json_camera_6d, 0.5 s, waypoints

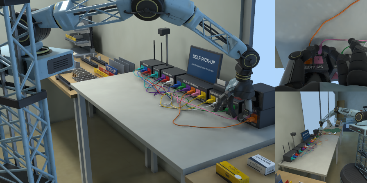R 432 102 1618, -1 88 48, -59 -39 70, 7, tips 0 -18 175, 30 94 177, 0 13 177, -30 100 175. Base. Camera 705, -4 -94 -33
{"arm": {"position": [0.432, 0.102, 1.618], "rotation": [-0.805, 0.282, -0.523, -0.594, -0.392, 0.702], "gripper": 0.007, "thumb": [0.000, -0.018, 0.175], "index": [0.030, 0.094, 0.177], "middle": [0.000, 0.013, 0.177], "ring": [-0.030, 0.100, 0.175]}, "base": [0.000, 0.000, 0.000]}

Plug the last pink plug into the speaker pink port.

{"arm": {"position": [0.450, 0.099, 1.626], "rotation": [-0.804, 0.282, -0.524, -0.595, -0.392, 0.702], "gripper": 0.000, "thumb": [0.000, -0.002, 0.169], "index": [0.030, 0.094, 0.177], "middle": [0.000, -0.011, 0.166], "ring": [-0.030, 0.100, 0.175]}, "base": [0.000, 0.000, 0.000]}
